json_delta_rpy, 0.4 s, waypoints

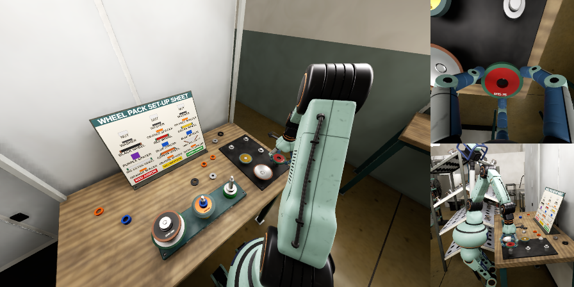R 246 -432 927, 1 -1 -100, -39 -92 0, 69, tips 0 -43 146, 37 21 146, -37 21 145. Base. Head -36 44. Camera 39 160 1536, 58 -43 -69, -59 -80 0

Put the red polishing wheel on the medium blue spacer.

{"arm": {"position": {"x": 4.5, "y": 68.0, "z": 65.2}, "rotation": {"roll": 0.1, "pitch": 0.1, "yaw": 0.0}, "grip": 0.38, "thumb": {"thumb_x": 0.0, "thumb_y": 13.6, "thumb_z": -3.1}, "index": {"index_x": -17.1, "index_y": -9.9, "index_z": -4.1}, "middle": {"middle_x": 17.2, "middle_y": -10.0, "middle_z": -4.3}}, "base": {"forward": -0.6, "left": 0.4, "turn_left": 0.0}}
